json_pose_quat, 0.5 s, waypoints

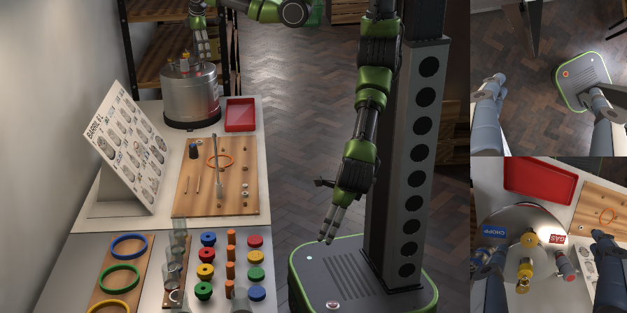R 468 -445 263, 1 20 -98, -11 97 20, 126, tips 0 -75 146, 12 74 146, -12 74 147. L 240 339 12, 21 -27 -94, -52 -84 12, 126, tips 0 75 145, 12 -74 147, -12 -74 147. Base. Camera 670 1498 868, -14 -87 -47, -98 19 -6
{"right": {"position": [0.468, -0.445, 0.263], "rotation": [0.009, -0.054, 0.994, 0.099], "gripper": 0.126, "thumb": [0.000, -0.075, 0.146], "index": [0.012, 0.074, 0.146], "middle": [-0.012, 0.074, 0.147]}, "left": {"position": [0.240, 0.339, 0.012], "rotation": [0.103, 0.950, -0.261, 0.140], "gripper": 0.126, "thumb": [0.000, 0.075, 0.145], "index": [0.012, -0.074, 0.147], "middle": [-0.012, -0.074, 0.147]}, "base": [0.000, 0.000, 0.000]}

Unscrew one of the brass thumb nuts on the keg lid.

{"right": {"position": [0.472, -0.427, 0.270], "rotation": [0.015, 0.120, 0.984, 0.131]}, "left": {"rotation": [0.102, 0.950, -0.261, 0.140]}}
